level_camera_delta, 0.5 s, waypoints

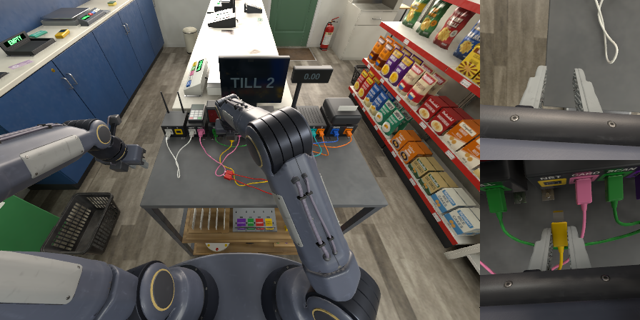R -34 567 565, 0 94 34, 100 0 -1, 17. L -335 496 370, 0 94 34, 100 0 0, 31. Base. Head 0 52. Camera 1506, 0 79 62, 100 0 0

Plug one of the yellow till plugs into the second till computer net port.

R495513505500498500483 L500500500 B500500500 E500499
